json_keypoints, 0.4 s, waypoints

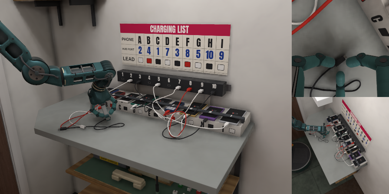R 541 44 15, 28 8 -96, 69 -71 14, 26, tips 0 -21 137, 19 11 136, -19 11 136. Base. Camera 146 -1018 491, 46 82 -33, 87 -50 -3
{"arm": {"points": [508.0, 34.6, 129.7, 525.1, 60.4, 11.5, 557.0, 27.9, 18.0], "thumb": [0.0, -21.0, 136.6], "index": [18.5, 10.7, 136.2], "middle": [-18.6, 10.7, 135.9]}, "base": [0.0, 0.0, 0.000]}

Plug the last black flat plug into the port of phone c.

{"arm": {"points": [510.1, 37.1, 135.1, 522.8, 61.8, 16.1, 555.7, 29.6, 22.0], "thumb": [0.0, -20.9, 136.8], "index": [18.3, 11.0, 136.6], "middle": [-18.8, 11.0, 136.1]}}
